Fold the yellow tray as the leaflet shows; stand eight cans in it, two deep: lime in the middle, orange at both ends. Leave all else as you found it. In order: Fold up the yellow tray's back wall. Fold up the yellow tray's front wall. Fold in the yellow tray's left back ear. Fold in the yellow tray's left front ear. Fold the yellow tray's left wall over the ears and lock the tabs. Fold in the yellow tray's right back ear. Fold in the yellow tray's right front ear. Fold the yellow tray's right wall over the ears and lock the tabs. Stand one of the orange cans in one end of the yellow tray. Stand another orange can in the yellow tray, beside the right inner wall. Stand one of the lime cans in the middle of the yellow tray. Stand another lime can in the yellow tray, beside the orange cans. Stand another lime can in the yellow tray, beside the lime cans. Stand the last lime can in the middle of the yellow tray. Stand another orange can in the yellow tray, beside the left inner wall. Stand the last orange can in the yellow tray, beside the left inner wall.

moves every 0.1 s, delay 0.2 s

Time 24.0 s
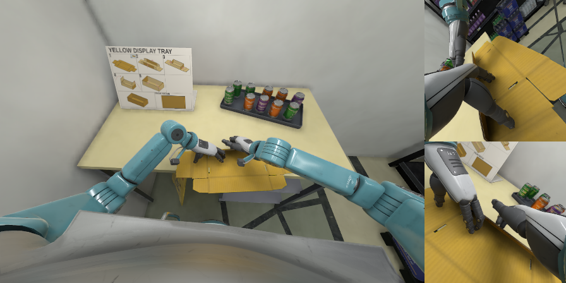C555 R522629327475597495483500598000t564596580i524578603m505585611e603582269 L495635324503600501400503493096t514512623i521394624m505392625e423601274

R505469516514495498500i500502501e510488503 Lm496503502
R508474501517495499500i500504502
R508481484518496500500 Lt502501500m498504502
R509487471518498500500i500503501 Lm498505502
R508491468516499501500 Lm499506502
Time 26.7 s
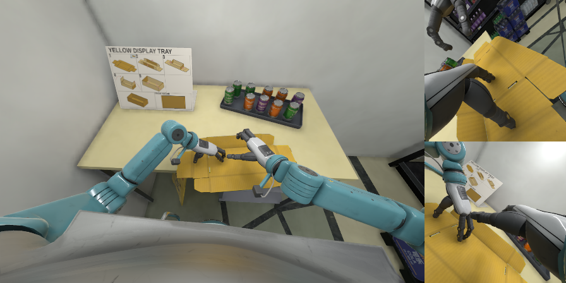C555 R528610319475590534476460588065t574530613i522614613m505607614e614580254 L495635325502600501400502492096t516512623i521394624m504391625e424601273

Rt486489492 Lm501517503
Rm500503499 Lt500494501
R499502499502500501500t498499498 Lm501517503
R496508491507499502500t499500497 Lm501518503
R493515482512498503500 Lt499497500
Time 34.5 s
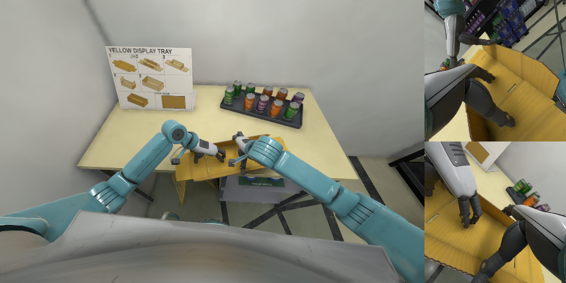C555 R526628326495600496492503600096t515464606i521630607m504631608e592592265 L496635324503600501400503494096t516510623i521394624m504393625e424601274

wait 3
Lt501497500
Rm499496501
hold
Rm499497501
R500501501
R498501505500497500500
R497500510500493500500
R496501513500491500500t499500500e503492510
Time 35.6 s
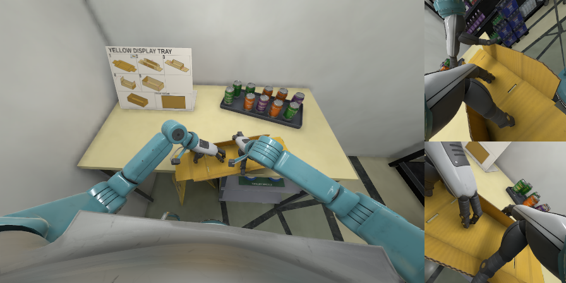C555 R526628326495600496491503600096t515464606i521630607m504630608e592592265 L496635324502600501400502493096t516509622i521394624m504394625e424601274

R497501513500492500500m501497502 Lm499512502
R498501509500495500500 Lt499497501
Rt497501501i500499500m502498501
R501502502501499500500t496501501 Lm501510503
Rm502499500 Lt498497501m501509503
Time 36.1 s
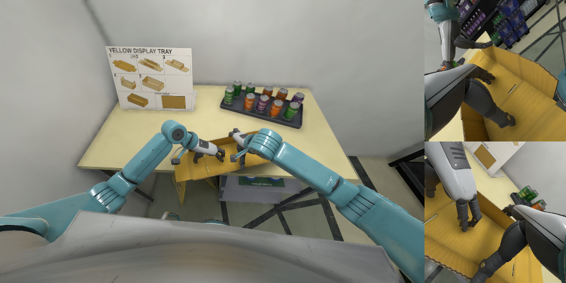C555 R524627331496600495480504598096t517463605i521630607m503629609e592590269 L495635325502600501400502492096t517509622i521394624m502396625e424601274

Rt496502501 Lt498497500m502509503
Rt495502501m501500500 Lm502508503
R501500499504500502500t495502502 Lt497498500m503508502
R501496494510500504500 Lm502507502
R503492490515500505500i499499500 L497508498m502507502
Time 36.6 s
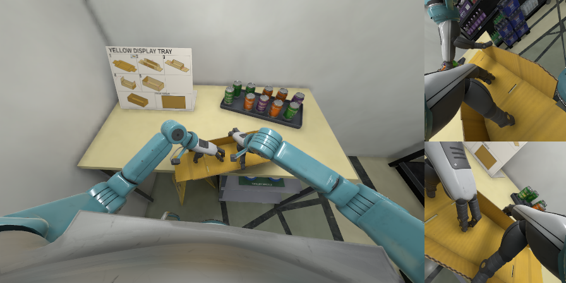C555 R524627331496600495479504598096t516463605i521630607m505629609e592590270 L495635325503600501400503492096t517508623i521394624m503396626e424601274

R503490487518500506500m499499500 L497502498
R502489486519500507500 L496497498498498505500t499501501m502506502
R502489485520500507500i500501500m499501500 L496496498499493504500t500503501m502505501
R502492485520500506500t502500499 L496497499500490502500t501504500m501501500
R501495485519501506500t503499499 L497499499500488501500t501503499m500495498
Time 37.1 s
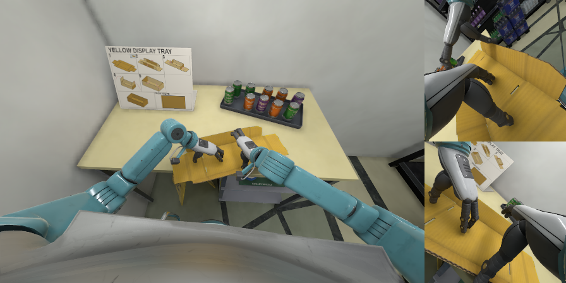C555 R525622325486596522481475595096t512465607i521629607m504629609e599592257 L494634324500600500401500489096t514508623i521394624m505401628e423600274

R501498485519501505500e504506462 L498502499500490501500m499493498
R501502485519501505500e501506460 L499507499t500502500m499494498
R500504487518501505500e495506461 L499510499
R499504492517501504500e490507466 L499512500m499498500
R497501502513501503500 L499513500499499501500
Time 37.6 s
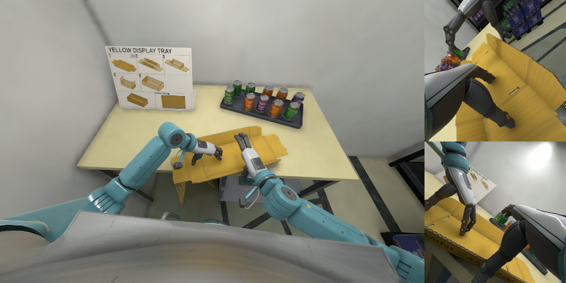C555 R525620319477581554486443581096t515464606i521630607m504630609e602595237 L493634324499600500403499475096t515512623i521394624m505395625e423602270

R496498514 L498512499
R495493522500500499500 L498511499498500503500
R494490524494499498500 Lm499502502
R493492524489497497500
R492497524485496496500 Lt501499500
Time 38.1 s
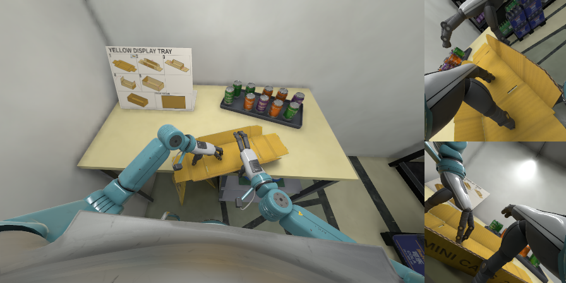C555 R523618324475573564488433573096t515464606i521630607m504630609e598598232 L493635325502600502403502474096t515513623i521394624m504392624e422602269

R492504523483496495500 Lm500503503
R492508522482495495500
R491511521481495495500 Lm500504503
R491513521481495494500 Lt501500500m500505502
R491515520482496494500
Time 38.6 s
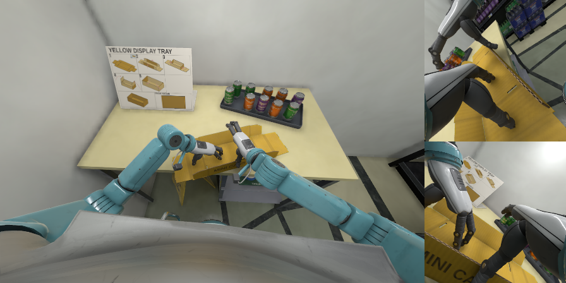C555 R519619334478590539478457587096t515464606i521630607m504630609e598594254 L493635325502600502404502474096t515512623i521394624m504391625e422602269

R492517519482496495500e487485537
R493518516483496495500 Lm501506502
R494517514485497495500t501500500 Lt501499500
R495513510489498497500
R497507505 Lt501498500m502507503
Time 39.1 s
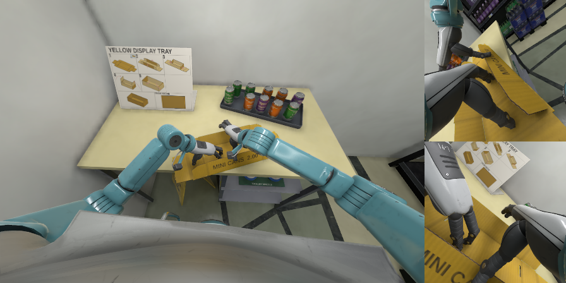C555 R515628342487599507468489594096t515463606i521630607m504630609e591587274 L493635325502600502404503474096t515512623i521394624m503392625e422602269

Lt501496501
R500502501 Lt501495501
Lm502508502
Rt500501501
R502502499499501499500 Lt500496501m502509502
R508501493497503496500 Lm502510502
R512500487496504494500
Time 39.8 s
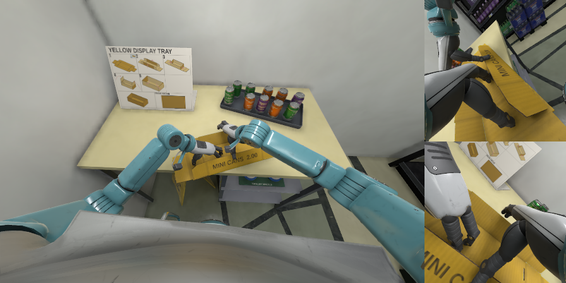C555 R514630343489599499466497594096t515463606i521630607m504630609e588585278 L493635325502600502404502474096t516511623i521394624m504391625e422602269

R513499485498503495500 Lm502510502
R511498485499502497500 Lm502511502
R511498485
R509498488i500498501 Lt499496501
R505500493t498501501 Lm502512502
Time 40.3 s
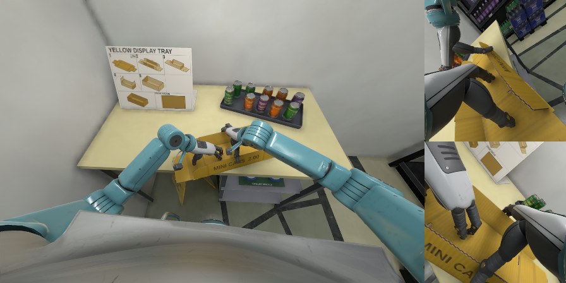C555 R519628337496600495470503595096t517463606i521631606m504630609e590585277 L494635325502600502404502473096t516511623i521394624m504391625e423602269

Ri499497502
Rt498501500 Lm502512502
Rt498501500i499497502
Lm501513503
Rt498501501i499497503
Lm501514503
Lt499496501
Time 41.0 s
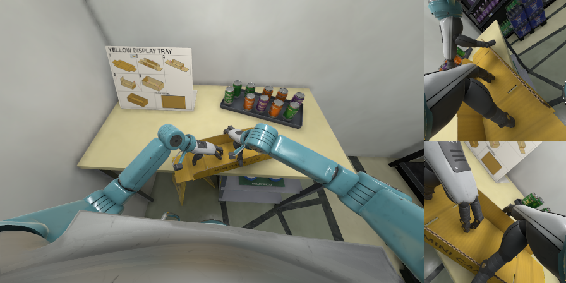C555 R521627334496600495471503596096t515463606i522631606m504630609e593585275 L494635325502600502404502473096t516511623i521394624m504392625e423602269

Ri499496503
Ri499496502
Ri499496502 Lm501515503
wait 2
Lt499496501
Rt499501500 Lm502515502
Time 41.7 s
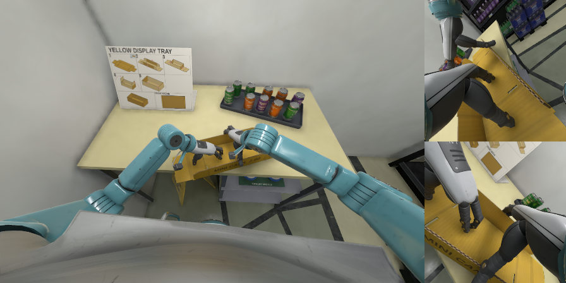C555 R521627334496600495471503596096t515463605i521629607m504630609e593585275 L494635325502600502404502473096t516510623i521394624m504393625e423602269

hold
Lm502516502
Rt500501501
Lt499496500m501516502
Ri499498501
hold
Ri500499501 Lt499497501
Rt499501502
R501501501 Lt500498501m500510502
Rt499501501 Lm500509502
Lm500508502
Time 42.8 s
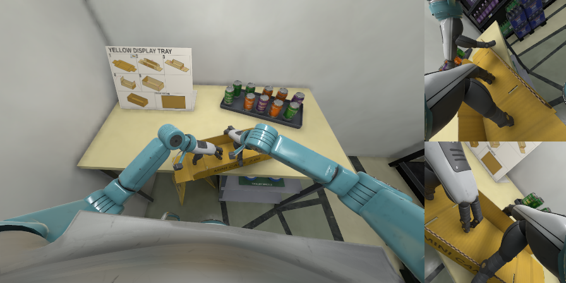C555 R521627334496600495471503596096t516463606i521629607m504630609e593585275 L494635325502600502404502474096t515508623i521394624m505398625e423602269

Lm500507503
Ri499499500 Lt501499500m500506503
Lt501499500m500505503
Rt498501500 Lm499505502
Ri499500500 Lm499504502
Lm499503502
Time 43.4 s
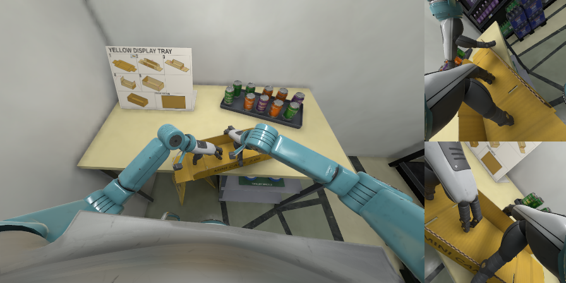C555 R521627334496600495471504596096t516464606i521629607m504630609e593585275 L494635325502600502403503474096t515507623i521394624m505398626e423602269

R501501499 Lm499502502
R502502498501500501500 L496511498t502499500
R502502497i500499501 L493503497m499501501
R502502497 L488492496m499501501
Ri500498502 L484476496t500503501e492496504
R500501498 L480462496t499504500m500499499e490493507
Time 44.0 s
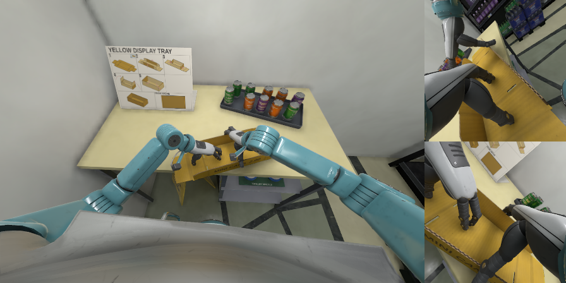C555 R521627332496600496471503596096t515463606i521631606m504630609e594585274 L492634324501600501403501474096t516506623i521394624m504395627e422602268

L476459498t499504500m500497498
L473461503t499503499
Rt501501502 L467472513499497500500m500498499
L461484524500494500500
Ri500498502 L458496531500493499500
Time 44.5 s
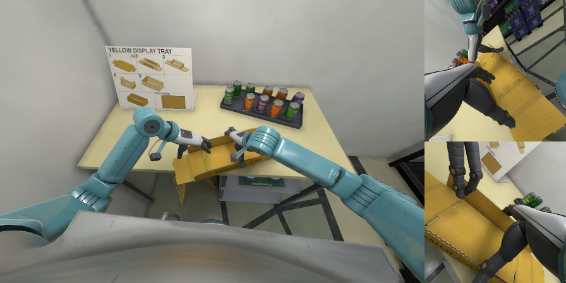C555 R522627332495600496471503596096t514463606i521630607m504630609e594585273 L480616323499600500404499474096t516511623i521394624m504395625e415599272

L460504532500493499500
Rt501501500 L470521524500495500500e493499495
Ri500497502 L483536513500497500500
Ri500497501 L495538497
L503529485
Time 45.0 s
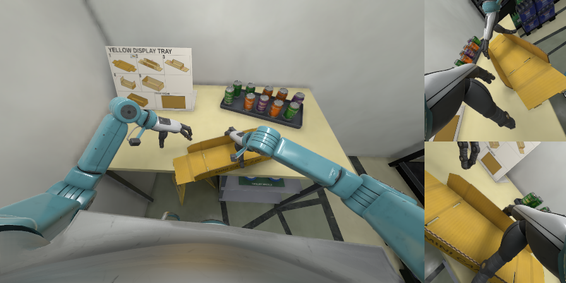C555 R522627332495600496471503596096t515464607i521630607m504630609e594585273 L461619337500600499407500463096t515512623i521394624m504394625e406594273

L510516475
L515505470
L524500474
R499502500501500500500 L531499482
L536500495
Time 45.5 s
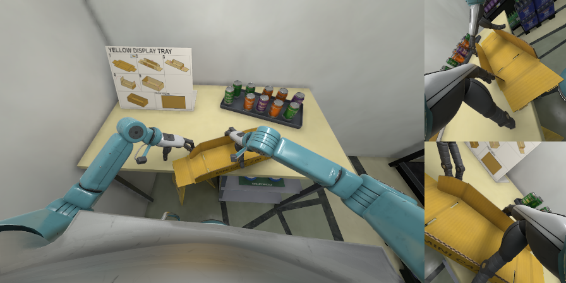C555 R522627332496600496471503596096t515463606i521628608m504630609e594585273 L465629327500600500407500463096t515512623i521395624m504394625e406598263

Ri500501500 L536500506m501499500
Rt502501501i500502499 L529500515m501497500e526504518
L518500517m501497500
L502500505
L487501488
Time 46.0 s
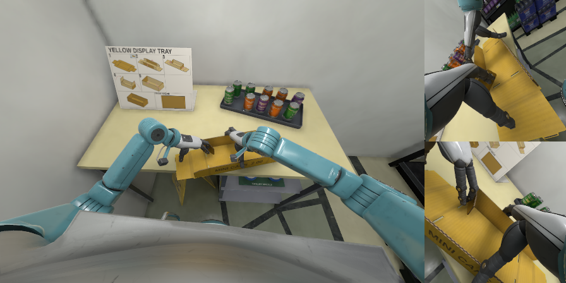C555 R522627332496600496471503596096t515463606i521630607m504630609e594585273 L481629328500600499407500463096t515512623i521394624m504395626e417601266

L474501473m500498499
Ri501499501 L467500464
L466500460m500500499
Rt500502501 L468500457m500501500e468490454
L475501454e474489452
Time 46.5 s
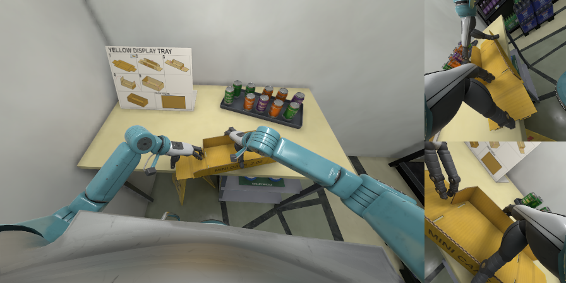C555 R522627332496600496471503596096t516463606i521631606m504630609e594585273 L471629317500600500407500463096t515512623i521394624m504392625e409601258

Ri500498501 L485501452
L502500455
L518500462
Rt500502502 L527501485
L527501510
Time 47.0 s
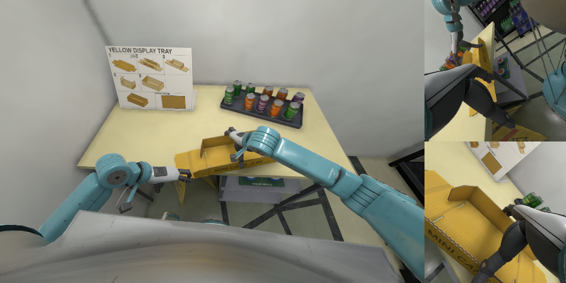C555 R522627332496600496471503596096t516463605i521630607m504630609e594585274 L464629294500600500407500463096t515512623i521394624m504393625e397595235

L514501529e520514529
L502500536e512508530
L503499536
L514498534m499500500
Rt499502501 L526499526
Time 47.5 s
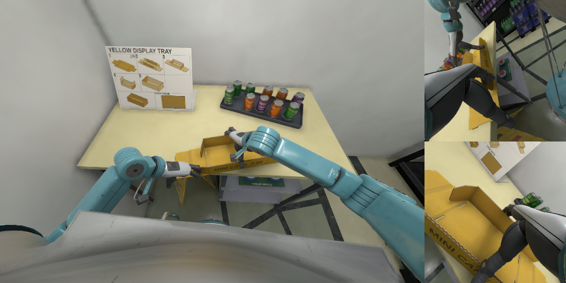C555 R522627332496600496471503596096t516464606i521630607m504630609e594585274 L472629302500600499407500463096t515512623i521394624m505394625e406601242

Ri501498502 L533499517
L532500506m499497500
Ri503497503 L526500498m499494499
Rt501500501 L507501498m498493499
Rt501499499i504495504 L486501501m498493498
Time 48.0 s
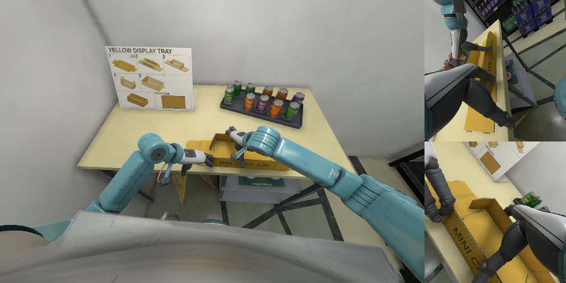C555 R522627333496600497472502596096t514465607i519632605m504630609e594585273 L486629311500600499407500463096t515512623i521394624m505398626e417604255

Ri504494504 L467502502501499498500m497493498e476494486
Rt500499499i504494505 L456503500502499496500m497494498e466490476
Ri503494504 L455506490504500491500e460486461
L460510480505500487500e461481448
L470512473506498485500m501503501e471479440
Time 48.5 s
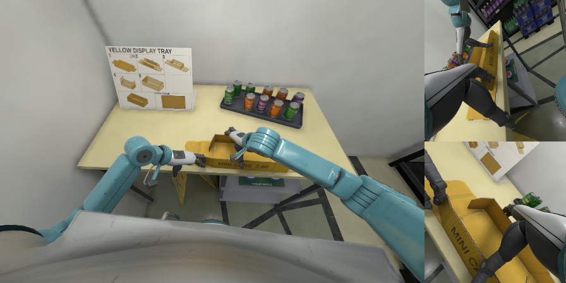C555 R522628332495600497471502596096t516463606i523629608m504630609e594585273 L474630311505600502407505463096t515512623i521394624m503390624e410603250

Ri499498501 L479512469507495485500
L486514466507494485500m502504501
Ri498499500 L489514465507495485500
Ri498500500 L491513469506495487500
L493511476505496490500
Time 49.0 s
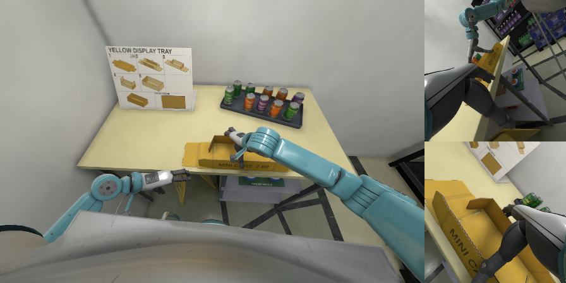C555 R521628332495600496471502596096t515463606i523628608m504630609e594585273 L462636296531594515415534460096t515512623i521394624m504393625e397591221

Ri499500500 L496507486503498495500
Ri499500500
hold
hold
hold
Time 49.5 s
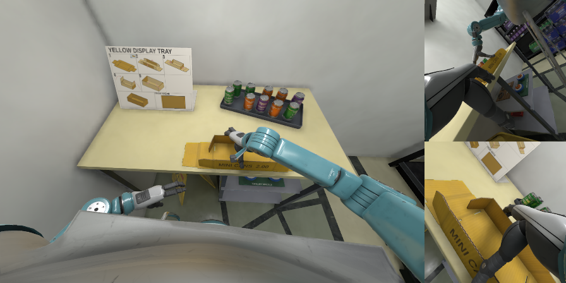C555 R521628332496600496471502596096t515463606i521629607m504630609e594585273 L460639288541588522422547458096t515512623i521394624m504394625e398585207

hold
L501499500
Rt500501501
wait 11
Ri500500501
hold
Rt499500500
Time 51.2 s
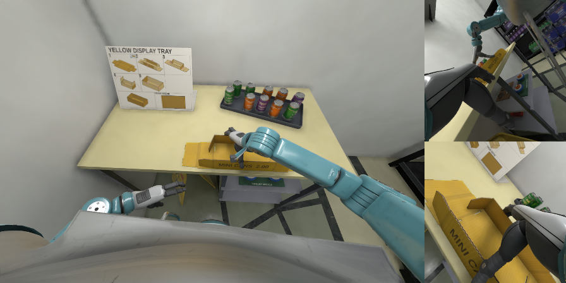C555 R521628332496600496471502596096t515464606i521630607m504630609e594585273 L460639288541589522422546459096t515512623i521394624m504394625e397585207

Ri500498501
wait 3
Ri500498502
hold
Rt501500500i501497502
hold
hold
Ri500498501 L501495508498504504500
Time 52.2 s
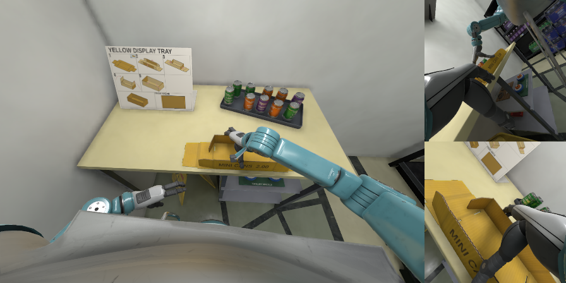C555 R521628332496600496471502596096t515464606i521630607m504630609e594585273 L460639288541589522422546459096t515512623i521394624m504394625e397585207

L501489517497508508500
Rt499500500 L500485524496511511500
L500484526495512513500e485509550
L501484527495512514500
Ri499499500 L502486529495512514500
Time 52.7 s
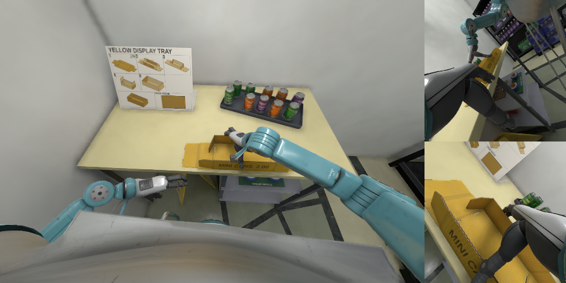C555 R521628332496600496471502596096t515464606i522629607m504630609e594585273 L460634294532594513412535467096t515512623i521394624m504394625e391586218

L502489535496510513500
L503491543497509512500
L505493550498509512500
Ri500500501 L506496553499509512500e527504565
L506499551499508511500
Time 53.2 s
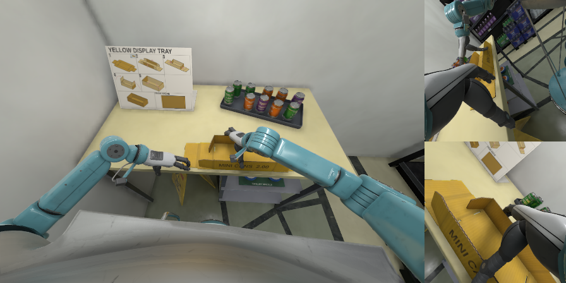C555 R521627332496600496471502596096t515463606i521629607m504630609e594585273 L461629312510600502402510484096t515512623i521394624m504394625e390590250

L506501544499507509500
L504505529500504506500
L502510515501502503500
L501514505
L500513501
